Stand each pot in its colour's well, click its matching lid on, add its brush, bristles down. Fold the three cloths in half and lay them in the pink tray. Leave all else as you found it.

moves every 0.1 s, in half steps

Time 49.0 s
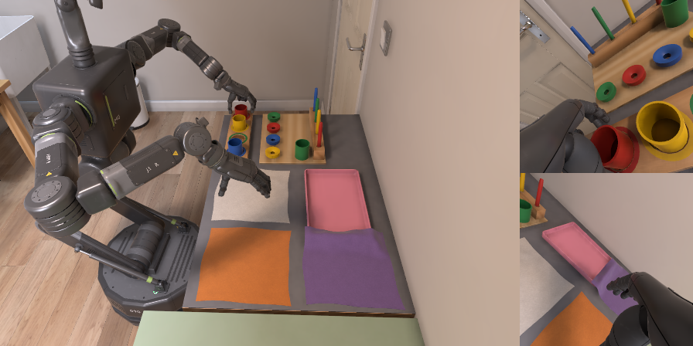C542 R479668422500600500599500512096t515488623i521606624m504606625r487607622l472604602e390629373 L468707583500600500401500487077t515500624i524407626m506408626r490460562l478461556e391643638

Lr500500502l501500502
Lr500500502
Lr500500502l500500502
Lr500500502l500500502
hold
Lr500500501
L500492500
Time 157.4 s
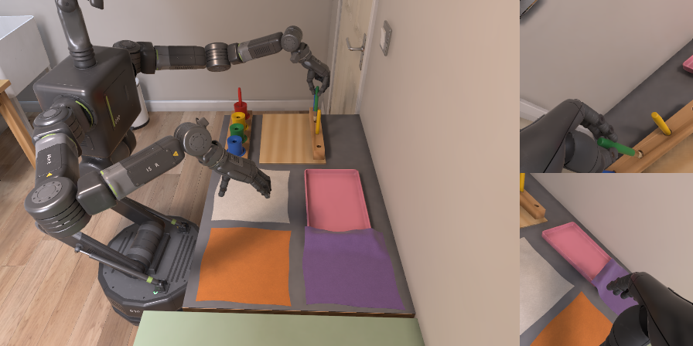C542 R479668421500600500599500512096t515488623i521606624m504606625r487607622l472604602e390630373 L544674560499600500401499514004t515465624i524446626m506445626r490458556l478458551e448648585

L498482500
hold
hold
hold
L484494500
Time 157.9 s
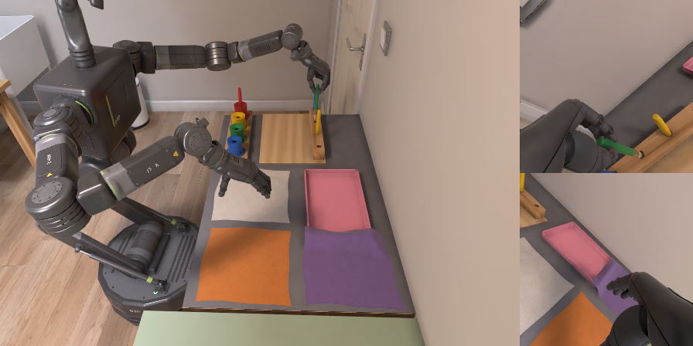C542 R479668421500600500599500512096t515488623i521606624m504606625r487607622l472604602e390630373 L544672560499600500401499514004t515465624i524446626m506445626r490457556l478458551e449647585

L470486496
L456478494
L443474488
L428472484
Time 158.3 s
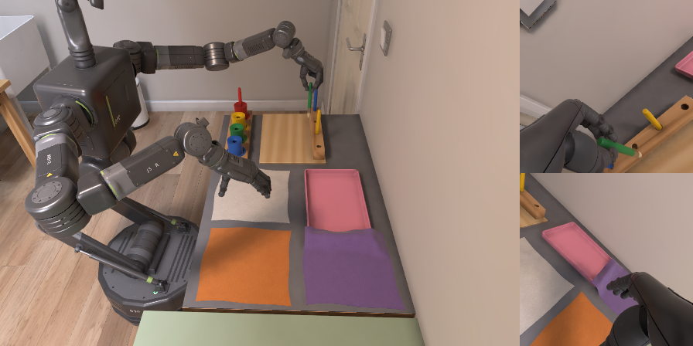C542 R479668421500600500599500512096t515488623i521606624m504606625r487607622l472604602e390630373 L536669558500600500401500514004t515465624i524446626m506445626r490457556l478458551e446650591

L416472482
L408480479500500500500e471514546
L404490477
L402496476
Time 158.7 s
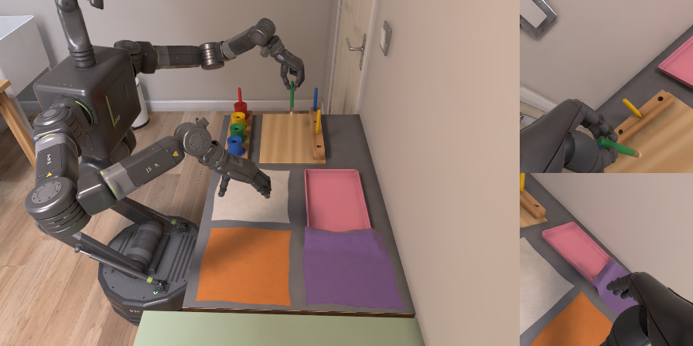C542 R479668421500600500599500512096t515488623i521606624m504606625r487607622l472604602e390630373 L519665554501600501401501514004t515465624i524446626m506445626r490457556l478458551e439654601

L404494477502500502500
L405494475
L403494474
L403494474
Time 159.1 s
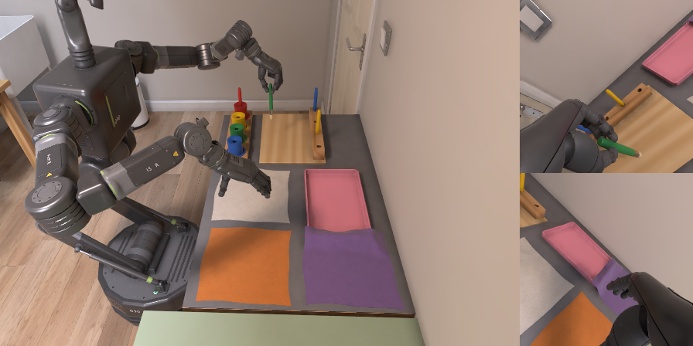C542 R479668421500600500599500512096t515488623i521606624m504606625r487607622l472604602e390630373 L497664548501600502401501514004t515465624i524446626m506445626r490457556l478458551e435657607

L403496474502500502500e490498513
L404496477e489476523
L408496477e490456531
L419502485e485454534
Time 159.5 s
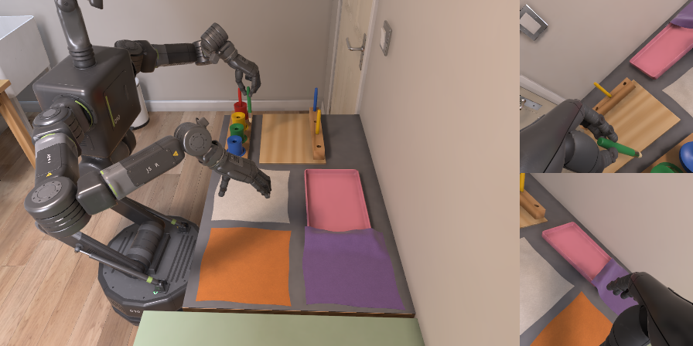C542 R479668421500600500599500512096t515488623i521606624m504606625r487607622l472604602e390630373 L477664543501600502401500513004t515465624i524446626m506445626r490457556l478458551e432653612

L434510495e485472524
L454510500e488490516
L469510502
L484504502
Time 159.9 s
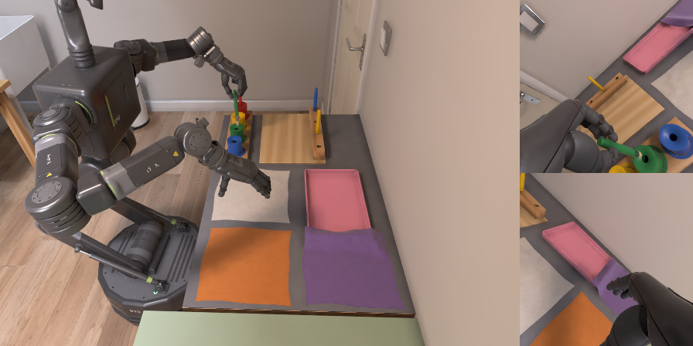C542 R479669421500600500599500512096t515488623i521606624m504606625r487607622l472604602e390630373 L466666542500600502401500513004t515465624i524446626m506445626r490457556l478458551e429649616

hold
hold
L498498500
hold
L498502502
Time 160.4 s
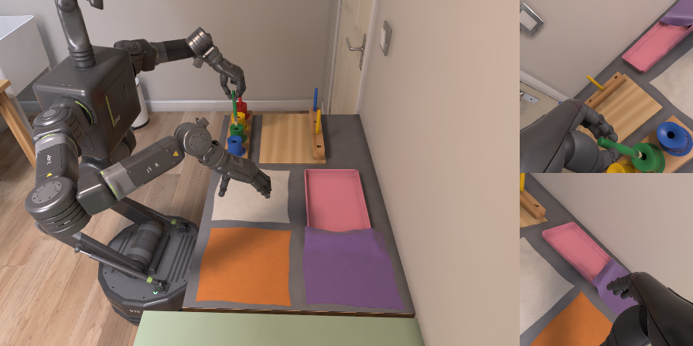C542 R479668421500600500599500512096t515488623i521606624m504606625r487607622l472604602e390630373 L466667542500600502401499514004t515465624i524446626m506445626r490457556l478458551e429649616

L498508502
L498512502
L498514500
L498514500
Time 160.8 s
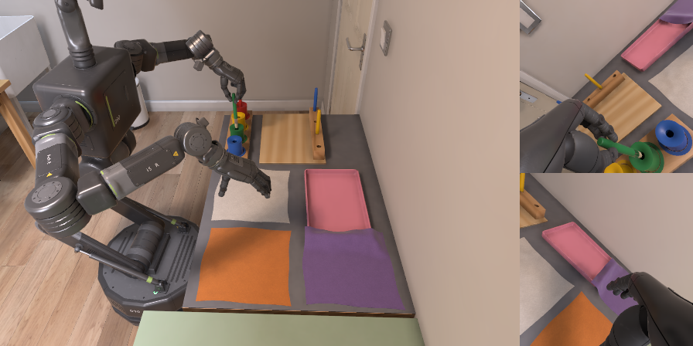C542 R479668421500600500599500512096t515488623i521606624m504606625r487607622l472604602e390630373 L466670542500600502401499514004t515465624i524446626m506445626r490457556l478458551e428651616

L498514502
L498516502
L498518502
L498520500
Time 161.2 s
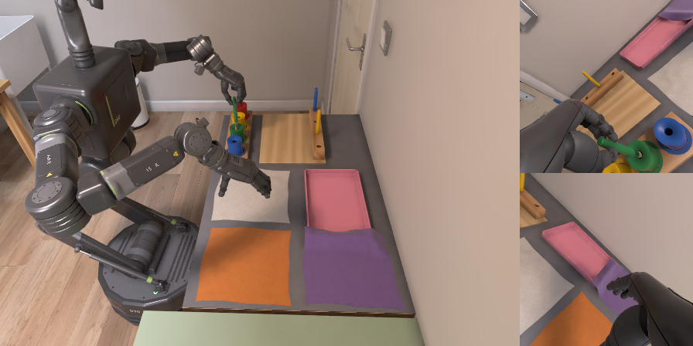C542 R479668421500600500599500512096t515488623i521606624m504606625r487607622l472604602e390630373 L466673542500600502401499514004t515465624i524446626m506445626r490457556l478458551e427652617

L498522500
L498524500
L498526502
L498528502
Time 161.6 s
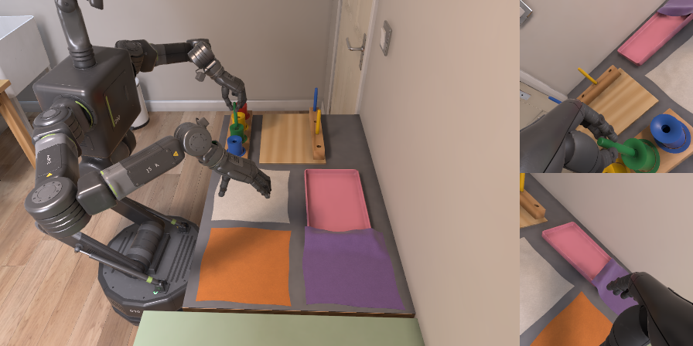C542 R479668421500600500599500512096t515488623i521606624m504606625r487607622l472604602e390630373 L466679542500600502401499514004t515465624i524446626m506445626r490457556l478458551e425655618

L498526502
L498524500
L498522500
L498516500
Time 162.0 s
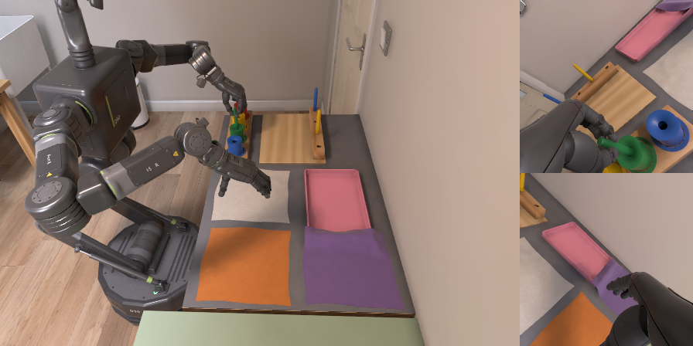C542 R479668421500600500599500512096t515488623i521606624m504606625r487607622l472604602e390630373 L465684542500600502401499514004t515465624i524446626m506445626r490457556l478458551e423657619

L498510502
L498504502
hold
hold
Lt502487496i498507497m499507496
